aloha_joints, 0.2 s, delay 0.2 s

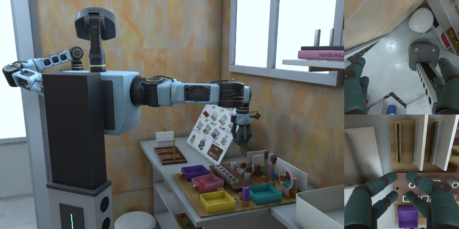R joints 100 89 -107 94 -90 83 -31, 408 -510 147, 0 1 -100, -81 -59 0, 13, tips 19 -15 131, 19 14 131, -19 15 131, -19 -14 131. L joints 148 82 -123 122 110 -107 131, 353 335 329, 0 0 -100, 0 -100 0, 112, tips 19 66 131, 19 -66 131, -19 -66 131, -19 66 131. Torso joints 741. Base. Camera -952 -696 568, 91 35 -21, 36 -93 -1
[2.587, 1.430, -2.151, 2.134, 1.914, -1.862, 2.285, 1.00, 0.019, 0.066, 0.131, 0.019, -0.066, 0.131, -0.019, -0.066, 0.131, -0.019, 0.066, 0.131, 1.737, 1.551, -1.862, 1.636, -1.567, 1.446, -0.548, 0.11, 0.019, -0.015, 0.131, 0.019, 0.014, 0.131, -0.019, 0.015, 0.131, -0.019, -0.014, 0.131, 0.741, 0.000, 0.000, 0.000]

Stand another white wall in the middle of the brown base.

[2.586, 1.429, -2.151, 2.134, 1.914, -1.862, 2.285, 1.00, 0.019, 0.066, 0.131, 0.019, -0.066, 0.131, -0.019, -0.066, 0.131, -0.019, 0.066, 0.131, 1.657, 1.530, -1.852, 1.237, -1.505, 1.388, -0.931, 0.11, 0.019, -0.015, 0.130, 0.019, 0.014, 0.131, -0.019, 0.015, 0.131, -0.019, -0.014, 0.131, 0.741, 0.000, 0.000, 0.000]
